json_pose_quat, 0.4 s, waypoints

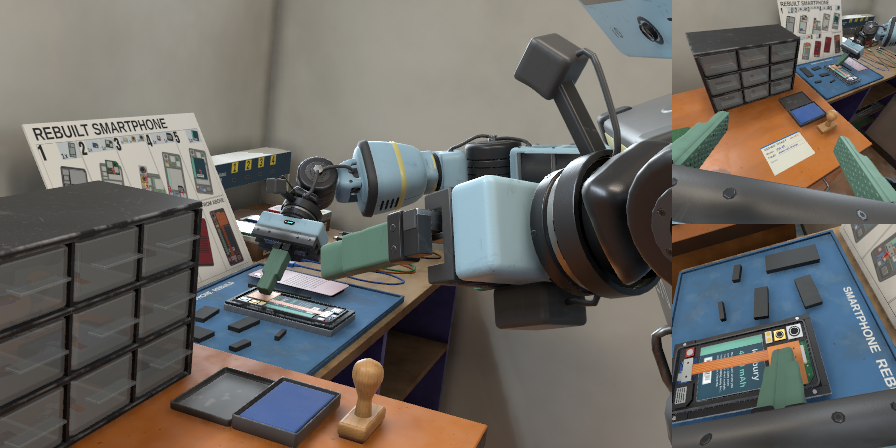R 640 -218 41, 15 71 -68, 98 -21 0, 0. L 369 446 289, 64 -64 -42, -74 -66 -13, 110. Base. Camera 340 923 419, 17 -96 -22, -97 -20 10
{"right": {"position": [0.640, -0.218, 0.041], "rotation": [0.251, -0.715, -0.575, -0.309], "gripper": 0.000}, "left": {"position": [0.369, 0.446, 0.289], "rotation": [0.170, 0.755, -0.374, 0.511], "gripper": 0.110}, "base": [0.000, 0.000, 0.000]}

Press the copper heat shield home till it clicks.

{"right": {"position": [0.639, -0.220, 0.032], "rotation": [0.249, -0.719, -0.577, -0.297], "gripper": 0.001}, "left": {"position": [0.371, 0.446, 0.288], "rotation": [0.170, 0.755, -0.374, 0.510]}}
